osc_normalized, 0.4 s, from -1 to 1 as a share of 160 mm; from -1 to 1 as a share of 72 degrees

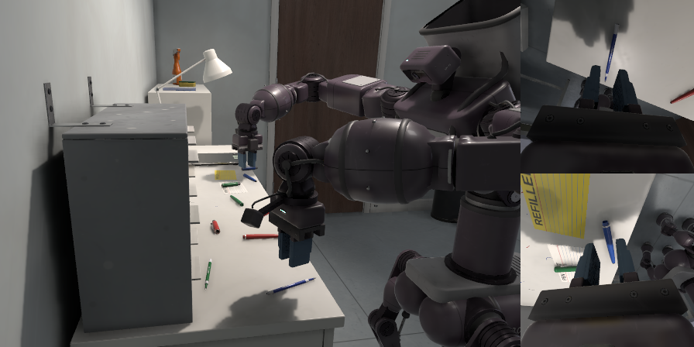R 702 -379 54, 1 0 -100, -94 -35 -1, 26. L 728 339 69, 0 0 -100, 34 -94 0, 21. Camera 911 946 392, -18 -95 -27, -98 18 2

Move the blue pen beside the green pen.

[-0.023, 0.058, -0.228, 0.000, 0.000, 0.000, 0.45, 0.051, -0.001, -0.333, 0.000, 0.000, 0.007, 0.55]
